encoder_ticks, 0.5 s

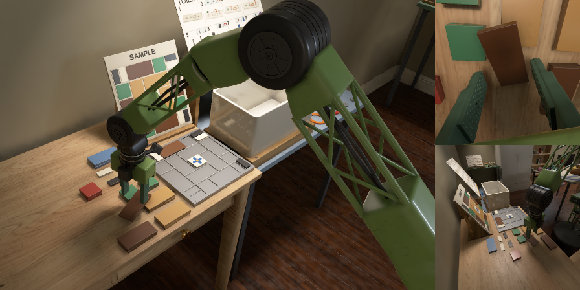R joints -10 45 94 -1 42 87, 899 151 55, -1 -1 -100, -97 -23 1, 53. Torso joints 533. Base. Camera 242 667 890, 48 -63 -61, -74 -66 10
1930,2554,3122,2042,2521,3041,53,533,0,0,2048

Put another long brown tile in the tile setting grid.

1889,2570,3104,1832,2579,3231,53,533,0,0,2048
